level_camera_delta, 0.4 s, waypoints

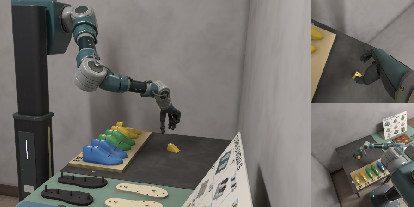R 72 416 1378, 0 100 0, 55 0 84, 58, tips 15 10 125, 24 83 125, 6 83 125, -10 40 66, -21 39 60. Base. Camera 511, 1 21 98, 100 -4 0

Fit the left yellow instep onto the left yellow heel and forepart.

R528517475500505500500t500500500i500500500m500500500r500500500l500500500 B500500500
